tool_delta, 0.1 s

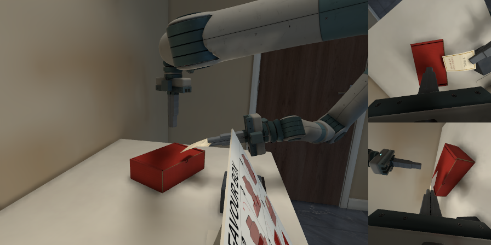R 94 238 734, -98 21 6, 21 98 -1, 0. L -37 201 827, 0 100 0, 78 0 -62, 0. Base. Camera 393, 0 23 97, 100 -2 0

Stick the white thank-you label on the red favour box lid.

R542497566500511502499 L500500500 B500500500
